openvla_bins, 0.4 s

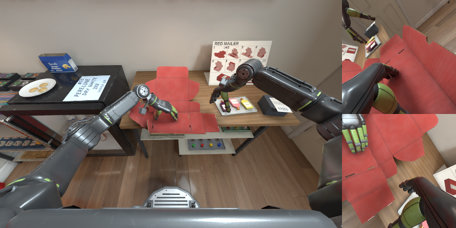R 257 -45 612, 14 82 55, -42 -46 78, 96, tips 15 -12 123, 21 106 124, 4 106 126, -12 107 122, -28 104 102. L -30 28 684, 4 64 77, -100 1 4, 96, tips 15 14 122, 21 -106 124, 5 -105 125, -13 -107 122, -28 -104 102. Base. Head 0 50. Camera 1377, 0 -64 -77

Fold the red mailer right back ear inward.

104 129 176 92 162 149 255 128 128 128 128 128 128 128 128 128 128 128 128 128 128 128 128 128 129 128 126 130 255 128 127 128 128 128 128 127 128 128 128 128 128 128 128 128 128 128 128 128 128
